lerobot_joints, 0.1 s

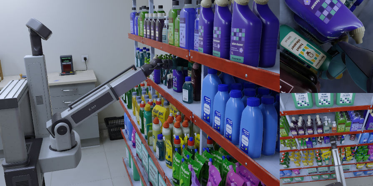R joints -6 117 187 -7 -33 -82, 868 34 498, 81 -58 -9, 58 82 -5, 59, tips 15 8 123, 21 83 123, 4 81 123, -12 80 119, -28 76 107. Torso joints 513. Base. Camera 167 -1565 832, 21 94 -27, 97 -23 -4
{"j1.pos": -5.6, "j2.pos": 116.5, "j3.pos": 186.7, "j4.pos": -7.4, "j5.pos": -32.5, "j6.pos": -82.3, "grip.pos": 64, "thumb_x.pos": 15.1, "thumb_y.pos": 7.6, "thumb_z.pos": 123.4, "index_x.pos": 21.0, "index_y.pos": 82.6, "index_z.pos": 122.7, "middle_x.pos": 4.3, "middle_y.pos": 81.3, "middle_z.pos": 123.0, "ring_x.pos": -12.0, "ring_y.pos": 79.9, "ring_z.pos": 119.4, "little_x.pos": -28.1, "little_y.pos": 76.3, "little_z.pos": 107.2, "t1.pos": 513.2, "forward.pos": 0.0, "left.pos": 0.0, "turn_left.pos": 0.0}

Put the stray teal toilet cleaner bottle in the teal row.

{"j1.pos": -5.6, "j2.pos": 116.5, "j3.pos": 186.4, "j4.pos": -7.3, "j5.pos": -32.6, "j6.pos": -82.5, "grip.pos": 49, "thumb_x.pos": 16.1, "thumb_y.pos": 7.6, "thumb_z.pos": 123.4, "index_x.pos": 22.0, "index_y.pos": 82.6, "index_z.pos": 122.7, "middle_x.pos": 5.3, "middle_y.pos": 81.3, "middle_z.pos": 123.0, "ring_x.pos": -11.0, "ring_y.pos": 79.9, "ring_z.pos": 119.4, "little_x.pos": -26.5, "little_y.pos": 75.6, "little_z.pos": 107.4, "t1.pos": 513.2, "forward.pos": 0.2, "left.pos": 0.1, "turn_left.pos": 0.0}
